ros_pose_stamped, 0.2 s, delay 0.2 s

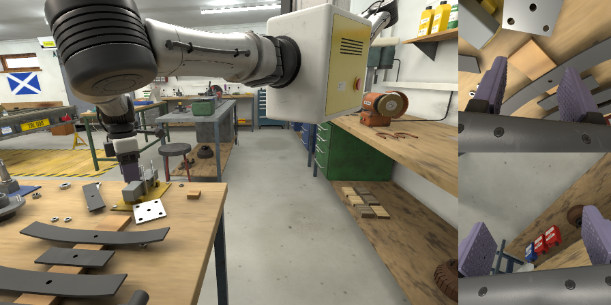R 274 -416 337, 0 0 -100, 0 -100 0, 94. L 271 507 149, 0 0 -100, -98 22 0, 56. Base. Camera -347 710 383, 70 -65 -30, -69 -72 -4
right_pose: {position: {x: 0.2744, y: -0.4155, z: 0.3369}, orientation: {x: 1.000, y: 0.000, z: 0.000, w: 0.000}}
right_gripper: {position: 0.0940}
left_pose: {position: {x: 0.2705, y: 0.5072, z: 0.1487}, orientation: {x: 0.625, y: -0.781, z: 0.003, w: 0.000}}
left_gripper: {position: 0.0561}
base: {forward: 0.0000, left: 0.0000, turn_left: 0.000}

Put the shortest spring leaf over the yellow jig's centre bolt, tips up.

right_pose: {position: {x: 0.2747, y: -0.4153, z: 0.3362}, orientation: {x: 1.000, y: 0.000, z: 0.000, w: 0.000}}
left_pose: {position: {x: 0.2294, y: 0.6005, z: 0.1258}, orientation: {x: 0.472, y: -0.882, z: 0.000, w: -0.002}}
